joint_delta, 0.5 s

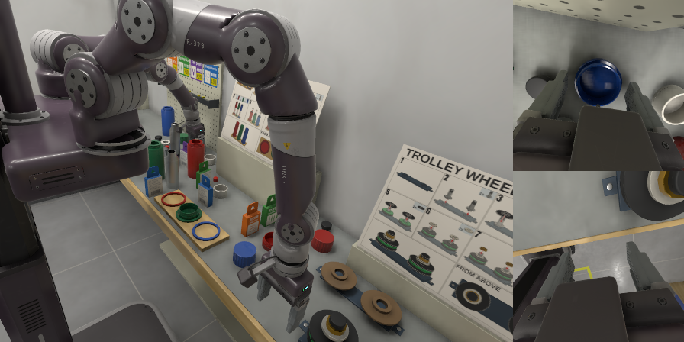R joints 62 48 36 84 0 13 -61, 238 -516 91, -1 1 -100, -1 -100 -1, 76. L joints 22 91 7 38 8 34 -29, 593 386 33, 20 0 -98, 0 -100 0, 83. Torso joints 856. Base. Camera -87 -737 598, 62 63 -46, 75 -66 10

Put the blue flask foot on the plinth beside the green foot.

R500500500500499500501500 L498493507508498488502467 B500500500
